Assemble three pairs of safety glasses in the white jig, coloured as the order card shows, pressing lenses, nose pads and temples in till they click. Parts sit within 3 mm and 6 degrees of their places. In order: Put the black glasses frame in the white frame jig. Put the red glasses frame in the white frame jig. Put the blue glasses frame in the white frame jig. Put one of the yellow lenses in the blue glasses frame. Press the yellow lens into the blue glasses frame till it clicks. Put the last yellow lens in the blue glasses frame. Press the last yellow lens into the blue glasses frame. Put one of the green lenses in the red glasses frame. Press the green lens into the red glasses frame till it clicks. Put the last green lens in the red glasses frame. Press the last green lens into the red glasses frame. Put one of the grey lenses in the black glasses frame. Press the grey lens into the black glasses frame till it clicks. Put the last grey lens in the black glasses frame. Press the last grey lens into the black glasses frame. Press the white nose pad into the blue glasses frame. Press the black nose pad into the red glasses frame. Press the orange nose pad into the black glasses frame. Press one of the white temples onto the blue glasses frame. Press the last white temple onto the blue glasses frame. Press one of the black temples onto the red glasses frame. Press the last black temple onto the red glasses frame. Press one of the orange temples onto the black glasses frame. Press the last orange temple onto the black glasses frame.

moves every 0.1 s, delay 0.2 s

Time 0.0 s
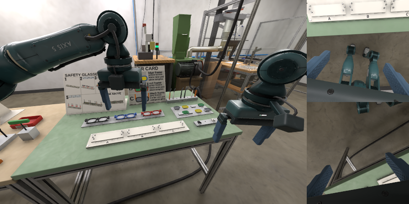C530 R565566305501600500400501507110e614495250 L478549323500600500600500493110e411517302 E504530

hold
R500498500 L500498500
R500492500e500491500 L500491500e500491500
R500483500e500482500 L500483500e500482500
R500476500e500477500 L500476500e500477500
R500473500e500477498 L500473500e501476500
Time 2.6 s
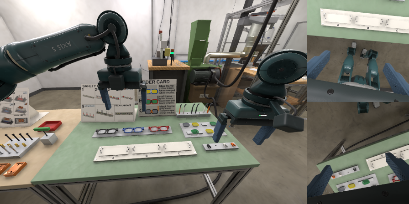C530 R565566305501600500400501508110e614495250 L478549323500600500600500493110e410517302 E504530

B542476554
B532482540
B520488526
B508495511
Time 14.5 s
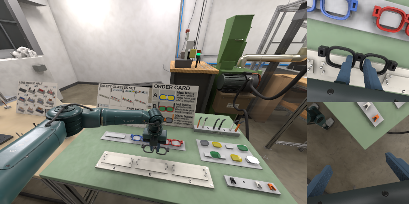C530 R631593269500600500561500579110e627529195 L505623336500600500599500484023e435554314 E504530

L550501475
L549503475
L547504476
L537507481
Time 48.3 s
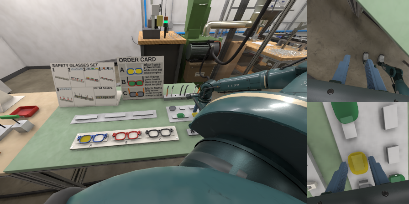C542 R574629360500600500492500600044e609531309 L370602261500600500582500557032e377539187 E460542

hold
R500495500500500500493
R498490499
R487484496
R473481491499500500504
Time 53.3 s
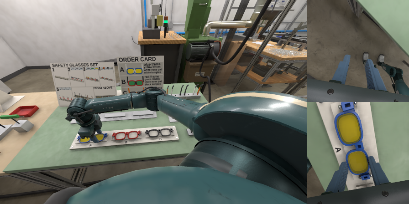C542 R430627322500600500492500600038e504570331 L370602261500600500582500557032e377539187 E460542

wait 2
R500501500
R500503500
R500505500
R500505500
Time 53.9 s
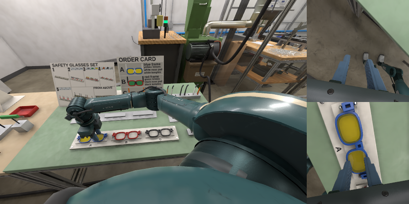C542 R430627322500600500492500600027e504569332 L370602261500600500582500557032e377539187 E460542

hold
R500504500
hold
hold
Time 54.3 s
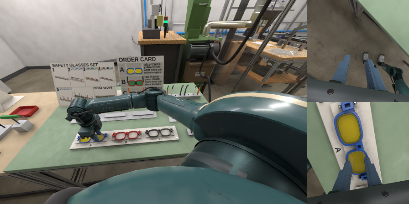C542 R430628322500600501492499600027e504570332 L370602261500600500582500557032e377539187 E460542

R500498500
R502491500
R513482504
R527479509
R540484514500499500500
R547491515
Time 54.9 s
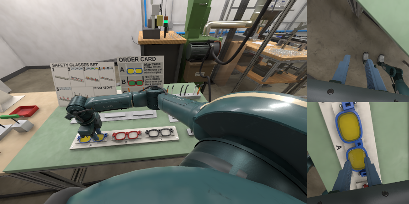C542 R432624322500600500492500600027e506568333 L370602261500600500582500557032e377539187 E460542

R551496516500499499500
R552499516500499499523
R551500516499498499500
R550501516
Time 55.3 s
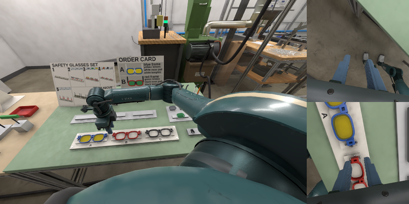C542 R451619328500600501491499600027e524567341 L370602261500600500582500557032e377539187 E460542

R550501517500498500500
R550501516
R552500517
R551500516500499499500
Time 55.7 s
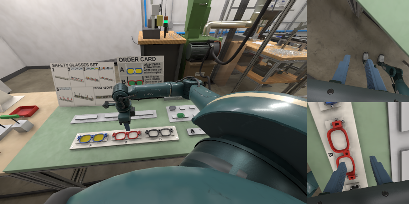C542 R469619334500600500489500599049e546565344 L370602261500600500582500557032e377539187 E460542

R550501516500498499500
R549500516500498500500
R550500517
R551500517500499500500
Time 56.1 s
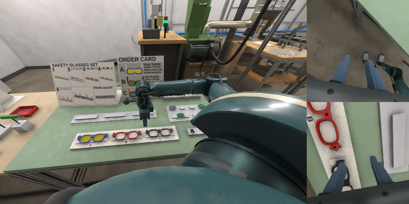C542 R494619341500600500487500599050e568560341 L370602261500600500582500557032e377539187 E460542

R551501516
R550501516500498500500
R550501517
R550501517500499499500
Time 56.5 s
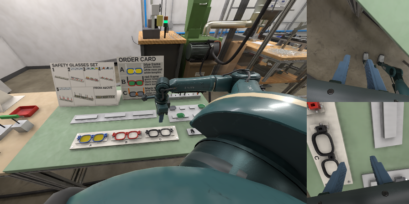C542 R515619348500600500485500599050e587551333 L370602261500600500582500557032e377539187 E460542

R549503517500499499500
R547505515500499500500
R538507513
R526509509
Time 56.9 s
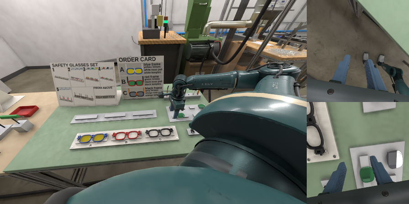C542 R536620355500600500483500598050e600542323 L370602261500600500582500557032e377539187 E460542

R512506504
hold
R500500500
hold
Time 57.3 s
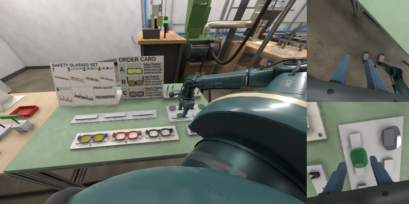C542 R548622358500600500482500598050e603537318 L370602261500600500582500557032e377539187 E460542

R500502500
R499510501500502500500
R499517502500503500500
R499515502
R499508501
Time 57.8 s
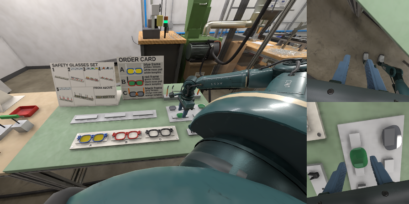C542 R548624359500600500483500599050e603538319 L370602261500600500582500557032e377539187 E460542

R500503500
R500502500
R500501500
hold
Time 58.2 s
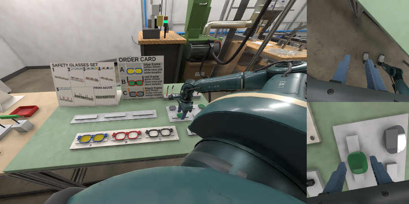C542 R548628359500600500485500599050e602539320 L370602261500600500582500557032e377539187 E460542

R500500500500500500482
hold
hold
hold
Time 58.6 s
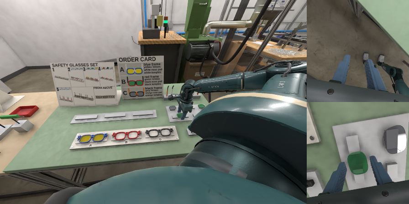C542 R548629359500600500485500599049e602539320 L370602261500600500582500557032e377539187 E460542

hold
hold
R500500500500500500492
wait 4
R500495500
R498490499
R487484494
R473480487
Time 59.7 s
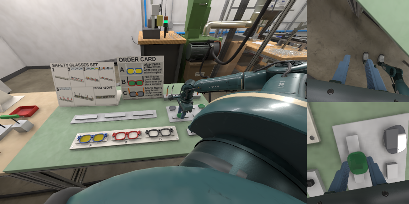C542 R548628359500600500485500599037e602539320 L370602261500600500582500557032e377539187 E460542

R460484482500501500500
R452490479
R450496478
R450498478500501500500e472523524
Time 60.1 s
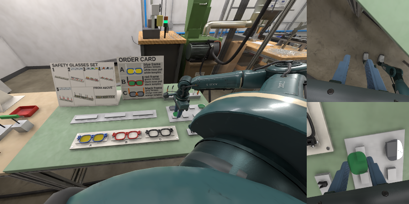C542 R538621355500600500485500599037e600541322 L370602261500600500582500557032e377539187 E460542

R449499477e464522526
R449499477500501500500e460522525
R449499477499501500500e457526522
R449499477499502500500e453524520
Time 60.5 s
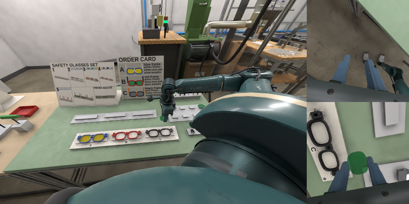C542 R516620346500600500487500599037e589550332 L370602261500600500582500557032e377539187 E460542

R449500478
R449500478
R449500477500501500500
R450500478
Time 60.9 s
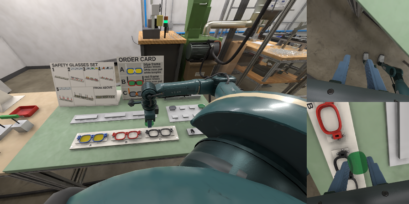C542 R495620336500600500489500599037e569560341 L370602261500600500582500557032e377539187 E460542

R450502478500501501500
R452504480500501501500
R461507483
R473508488
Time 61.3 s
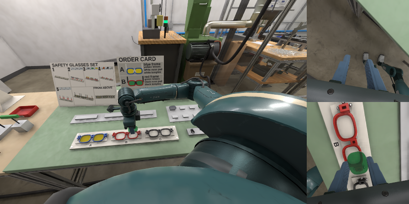C542 R473620327500600500491500600037e546567343 L370602261500600500582500557032e377539187 E460542

R487506494
R496503498
hold
R500500500
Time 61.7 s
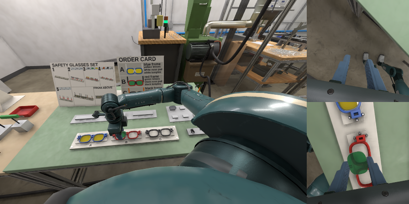C542 R461623322500600500491500600037e533570342 L370602261500600500582500557032e377539187 E460542

R499501501
R495506504
R492511507
R493510505
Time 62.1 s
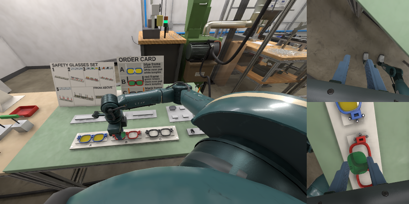C542 R461624322500600500491500600037e533570342 L370602261500600500582500557032e377539187 E460542

R497506502
R500503500
R500502500500500500515
R500501500500500500506
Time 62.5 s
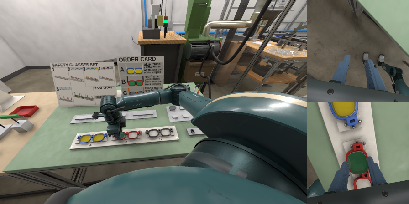C542 R458627324500600500491500600037e531571341 L370602261500600500582500557032e377539187 E460542

R500500500
R500497500
R500495500500500500484
R500496500
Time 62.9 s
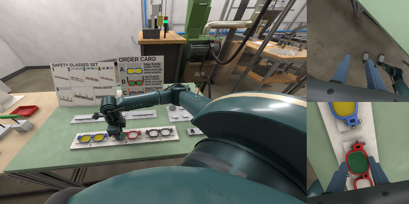C542 R458627324500600500491500600043e531572341 L370602261500600500582500557032e377539187 E460542

hold
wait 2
R500502500
R500504500
R500505500
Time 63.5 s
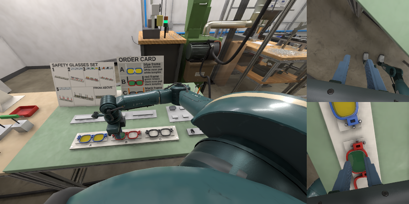C542 R458626324500600500491500600027e531571341 L370602261500600500582500557032e377539187 E460542

R500504500
R500503500
R500504500
hold
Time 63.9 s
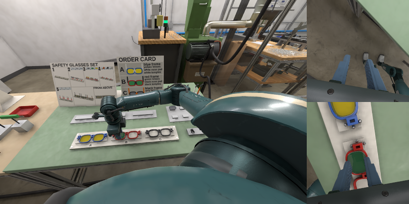C542 R458627324500600500491500600027e531572341 L370602261500600500582500557032e377539187 E460542

hold
R500497500
R502490501
R514482506
R528479512
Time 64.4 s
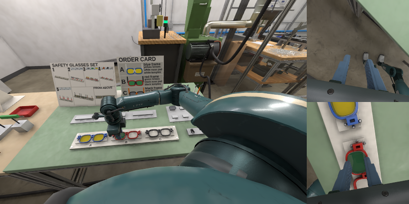C542 R458627324500600500491500600027e531572341 L370602261500600500582500557032e377539187 E460542

R541484518
R548491521
R552497522
R551499522500500499523
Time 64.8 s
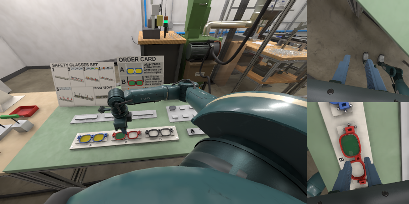C542 R469620328499600500491500600027e542567343 L370602261500600500582500557032e377539187 E460542

R551500523
R551500523500500500500
R551501523
R552501523
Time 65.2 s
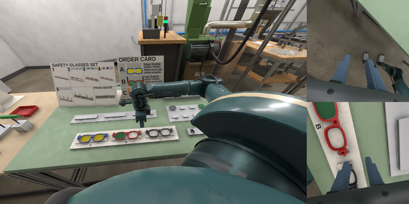C542 R490619338500600500491500600036e565562342 L370602261500600500582500557032e377539187 E460542

R551500523
R552500523
R550501523
R551501523
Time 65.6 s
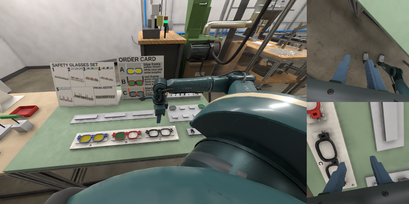C542 R512619347500600500491500600050e585553334 L370602261500600500582500557032e377539187 E460542

R551500523
R551500523
R551501523501500500500
R550501523
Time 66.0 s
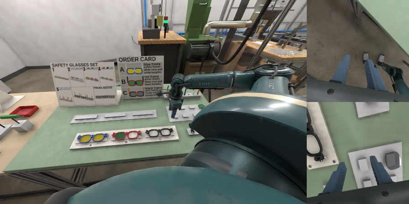C542 R534619356500600500491500600050e598543324 L370602261500600500582500557032e377539187 E460542

R551500523
R551501523e509491487
R552501524e507496490
R550501523
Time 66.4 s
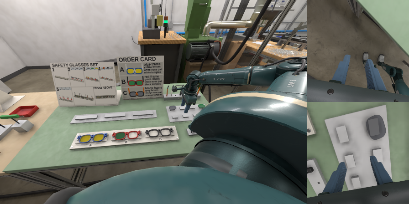C542 R556619366500600500490500600050e604535317 L370602261500600500582500557032e377539187 E460542

R551502524
R549505522
R539508518
R527510512
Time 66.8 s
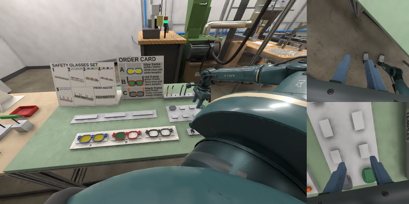C542 R578619375500600500491500600050e607534313 L370602261500600500582500557032e377539187 E460542

R513507506
R504502502501500500500
R500500500
hold
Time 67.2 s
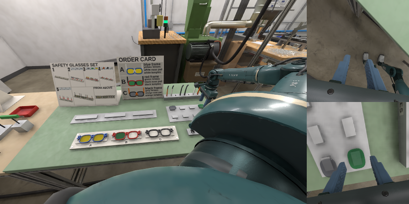C542 R590622380500600499490501600050e606535315 L370602261500600500582500557032e377539187 E460542

R500502500
R499508498500501500500
R499515496500502500500
R499513496
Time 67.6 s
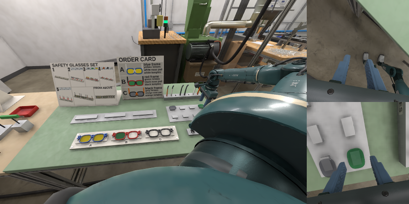C542 R590623380500600500490500600050e606535315 L370602261500600500582500557032e377539187 E460542

R499508499
R499503500
R500502500
hold
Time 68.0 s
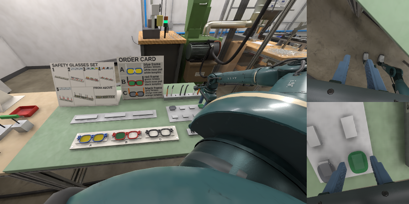C542 R590627379500600500492500600050e605536316 L370602261500600500582500557032e377539187 E460542

hold
R500500500500500500482
hold
hold
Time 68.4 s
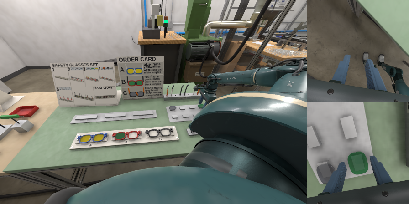C542 R590628379500600500492500600050e605536316 L370602261500600500582500557032e377539187 E460542

hold
hold
R500500500500500500493
hold
R500500500500500500504
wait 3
R500496500
R498490499
R488484494
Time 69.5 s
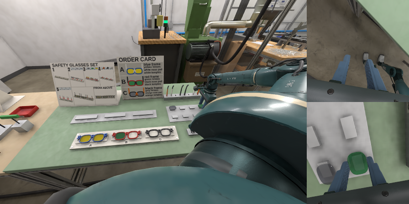C542 R590628379500600500492500600037e605536316 L370602261500600500582500557032e377539187 E460542

R474481487
R462484481
R455490478499500500500
R452496476
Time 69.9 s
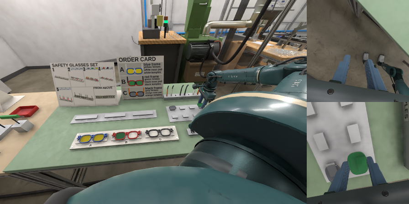C542 R585622377500600500492499600037e606533313 L370602261500600500582500557032e377539187 E460542

R451498475
R452499476
R451500476
R451501476499500500500
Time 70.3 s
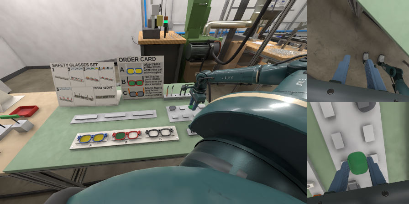C542 R568620369500600500492500600037e606533314 L370602261500600500582500557032e377539187 E460542

R451500476
R451500476
R452500476
R451500477
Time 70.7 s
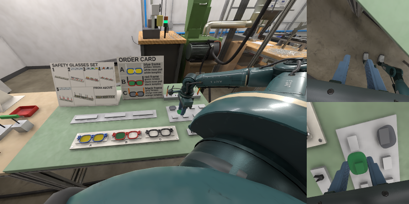C542 R544620358500600500492500600037e602538319 L370602261500600500582500557032e377539187 E460542

R452500477
R451500476e468523524
R452500476e463521524
R452500477
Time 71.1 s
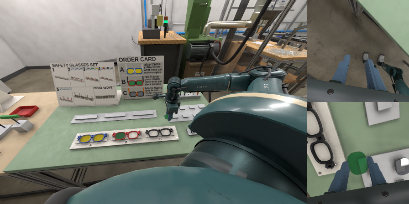C542 R526620350500600500493500600037e594548328 L370602261500600500582500557032e377539187 E460542

R452501476
R452500477
R452501477
R452502477
